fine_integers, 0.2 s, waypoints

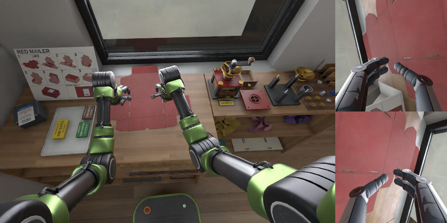R 685 -26 107, 61 27 -74, 68 30 67, 12, tips 0 -15 145, 12 14 146, -12 14 146. L 685 163 107, 61 -27 -74, -68 30 -67, 12, tips 0 15 146, 12 -14 147, -12 -14 147. Base. Camera 104 -7 819, 54 -6 -84, -10 -99 0
68484,-2582,10704,14227,21931,8475,1154,0,-1512,14529,1151,1351,14638,-1151,1351,14638,68469,16333,10718,-14252,21928,-8454,1172,0,1515,14554,1151,-1367,14672,-1152,-1367,14672,0,0,0

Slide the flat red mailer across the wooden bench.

71005,-1040,5274,14226,21930,8473,1129,0,-1464,14540,1152,1387,14650,-1151,1387,14651,71062,13680,5506,-14238,21899,-8477,1156,0,1542,14563,1151,-1355,14721,-1152,-1355,14721,-13,-34,2
